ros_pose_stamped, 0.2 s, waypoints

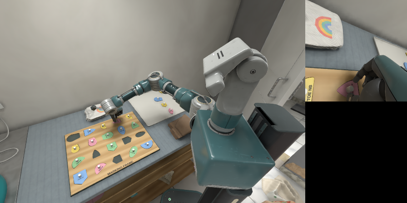R 563 -376 44, -1 0 -100, 8 -100 0, 13, tips 15 27 125, 15 67 126, 7 42 71, -10 41 64, -22 40 57. Base. Camera 246 315 735, 6 -80 -60, -100 -9 2
pose: {position: {x: 0.5627, y: -0.3760, z: 0.0436}, orientation: {x: -0.999, y: -0.038, z: 0.005, w: 0.001}}
gripper: {position: 0.0125}
thumb: {thumb_x: 0.0150, thumb_y: 0.0269, thumb_z: 0.1246}
index: {index_x: 0.0151, index_y: 0.0666, index_z: 0.1258}
middle: {middle_x: 0.0067, middle_y: 0.0422, middle_z: 0.0714}
ring: {ring_x: -0.0102, ring_y: 0.0406, ring_z: 0.0635}
little: {little_x: -0.0216, little_y: 0.0396, little_z: 0.0572}
base: {forward: 0.0000, left: 0.0000, turn_left: 0.000}

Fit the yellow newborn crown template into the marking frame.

pose: {position: {x: 0.5458, y: -0.4025, z: 0.0666}, orientation: {x: -0.998, y: -0.061, z: 0.006, w: -0.003}}
gripper: {position: 0.0161}
thumb: {thumb_x: 0.0150, thumb_y: 0.0245, thumb_z: 0.1246}
index: {index_x: 0.0150, index_y: 0.0684, index_z: 0.1258}
middle: {middle_x: 0.0062, middle_y: 0.0430, middle_z: 0.0731}
ring: {ring_x: -0.0102, ring_y: 0.0403, ring_z: 0.0648}
little: {little_x: -0.0213, little_y: 0.0392, little_z: 0.0588}
